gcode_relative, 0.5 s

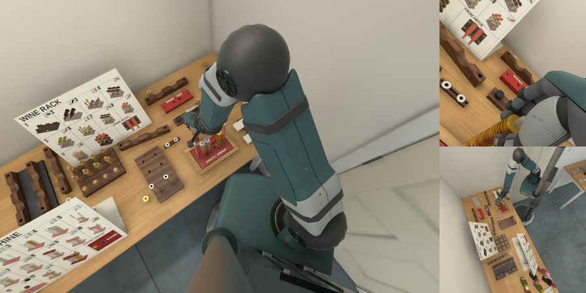R 312 410 168, 0 1 -100, 56 83 0, 17, tips 15 29 124, 24 61 125, 6 62 125. Base. Head 18 69. Camera -7 191 924, 34 11 -93, 31 -95 0

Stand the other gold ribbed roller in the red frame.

G91 G1 X3.9 Y-60.6 Z-8.4 A-0.3 B0.3 C-4.8 S2.4
